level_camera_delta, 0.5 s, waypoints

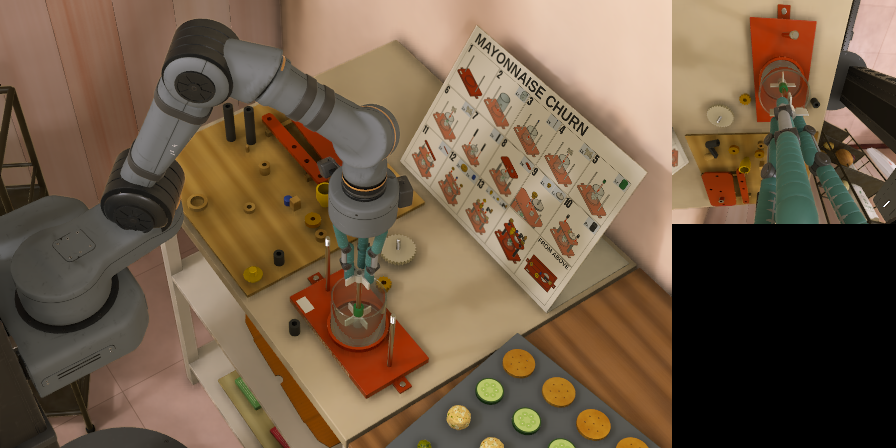R 43 1285 970, 0 100 0, -20 0 -98, 20. Base. Camera 2265, 0 77 64, 100 0 0

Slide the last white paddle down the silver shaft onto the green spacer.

R500529499500500500495
